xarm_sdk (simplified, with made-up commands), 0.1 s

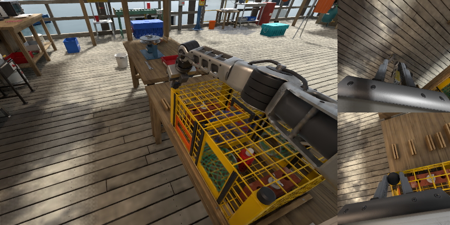R 720 -193 1000, 50 7 -87, 14 -99 0, 30. L 289 400 1069, 0 0 -100, 50 -87 0, 32. Base. Head -13 40. Camera 123 -19 1344, 75 -17 -64, -23 -97 0
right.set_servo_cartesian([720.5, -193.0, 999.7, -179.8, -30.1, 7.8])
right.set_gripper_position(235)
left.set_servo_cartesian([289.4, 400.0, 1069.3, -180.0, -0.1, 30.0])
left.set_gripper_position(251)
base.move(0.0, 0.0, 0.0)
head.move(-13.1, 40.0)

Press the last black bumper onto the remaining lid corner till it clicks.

right.set_servo_cartesian([720.5, -193.0, 997.7, -179.8, -30.1, 7.8])
right.set_gripper_position(158)
base.move(-0.3, 0.0, 0.0)
head.move(-13.0, 40.0)
